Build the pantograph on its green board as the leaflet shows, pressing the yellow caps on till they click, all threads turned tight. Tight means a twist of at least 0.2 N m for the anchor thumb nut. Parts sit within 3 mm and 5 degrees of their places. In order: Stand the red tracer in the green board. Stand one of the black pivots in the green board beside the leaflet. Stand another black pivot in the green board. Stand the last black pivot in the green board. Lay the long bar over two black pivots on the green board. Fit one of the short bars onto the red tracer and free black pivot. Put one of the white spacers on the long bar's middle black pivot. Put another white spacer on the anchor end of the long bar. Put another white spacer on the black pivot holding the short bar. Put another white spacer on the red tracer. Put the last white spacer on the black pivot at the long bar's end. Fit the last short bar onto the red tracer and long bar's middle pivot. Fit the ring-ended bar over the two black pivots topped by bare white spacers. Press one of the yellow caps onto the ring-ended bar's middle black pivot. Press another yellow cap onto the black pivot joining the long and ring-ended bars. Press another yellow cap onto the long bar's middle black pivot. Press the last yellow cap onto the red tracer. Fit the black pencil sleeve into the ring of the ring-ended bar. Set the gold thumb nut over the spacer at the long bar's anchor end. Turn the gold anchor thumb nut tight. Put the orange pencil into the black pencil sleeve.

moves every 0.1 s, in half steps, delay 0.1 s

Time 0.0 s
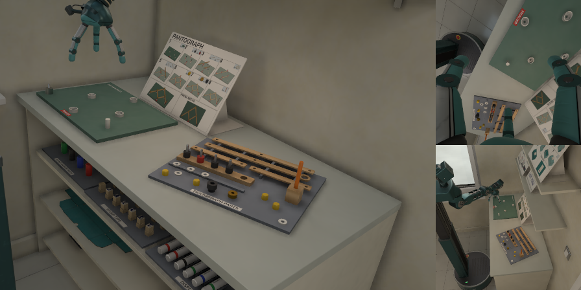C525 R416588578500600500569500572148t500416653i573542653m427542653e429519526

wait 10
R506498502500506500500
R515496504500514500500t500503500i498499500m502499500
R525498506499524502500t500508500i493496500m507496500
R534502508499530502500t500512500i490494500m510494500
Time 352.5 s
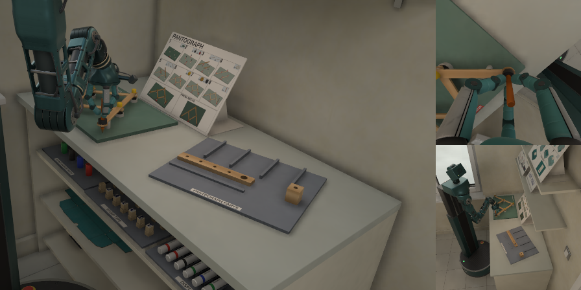C525 R424629563498600497441496420016t500484652i514508652m486508652e413604493

Rt500497500
hold
hold
R501492498
R501474498
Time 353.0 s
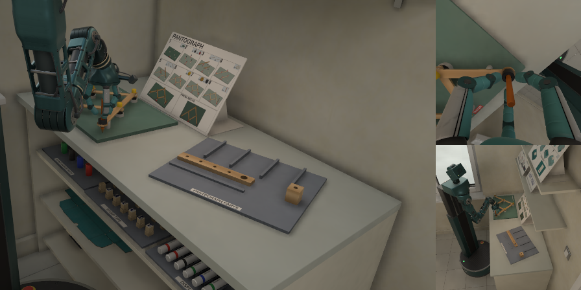C525 R424629563498600497441496420029t500477652i520512652m480511652e413604493

R500460500
R500456500
R500456500
R500456500
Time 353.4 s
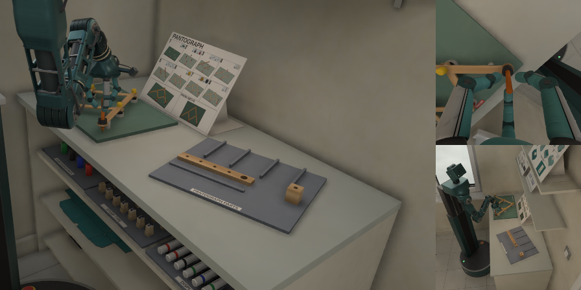C525 R424622563498600497441497420030t500477652i520512652m480511652e413603497

R507452508t500494500i505503500m494503500
R521444518501504498500t500488500i510506500m490506500
R540440533504508498500t500484500i514508500m486508500
R558442549504512498500t500486500i513508500m487508500
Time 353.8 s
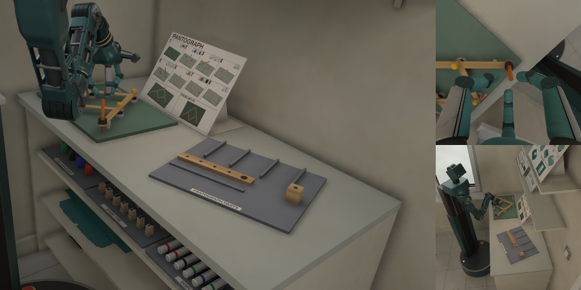C525 R426611565499600498440497420040t500471652i524514652m476514653e414600506

R568456556502516497500t500491500
R572474554501518498500
R559496544501516498500
R538516529501510498500
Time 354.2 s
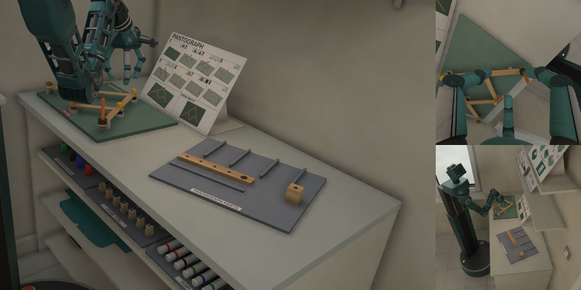C525 R440602576500600500431499427069t500457652i537521652m463521653e420593520

R518520513
R505510504500502500500
R500502500
R500500500
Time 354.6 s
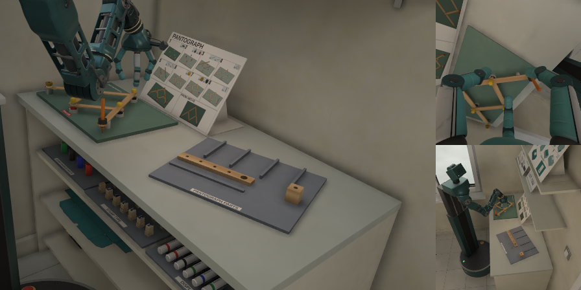C525 R445604580500600500428500431070t500457652i537521652m463522653e422592521

hold
hold
hold
hold
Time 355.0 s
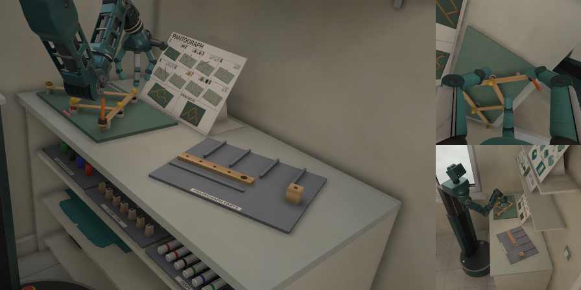C525 R445604580500600500428500431070t500457652i537521652m463522653e422592521

hold
hold
hold
